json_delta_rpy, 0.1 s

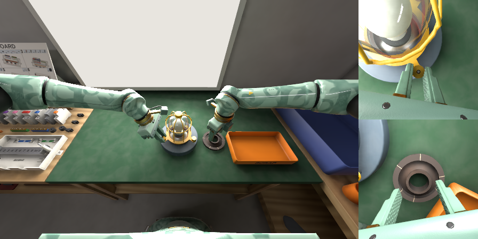R 478 -170 61, 1 -1 -100, 65 -76 1, 60. L 453 74 70, -8 -42 -90, -98 19 0, 19. Base. Head 0 49. Camera 162 0 526, 66 0 -75, 0 -100 0

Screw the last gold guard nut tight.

{"left": {"position": {"x": -0.4, "y": 0.0, "z": 0.0}, "rotation": {"roll": 0.0, "pitch": -0.3, "yaw": 8.2}, "grip": 0.31}}
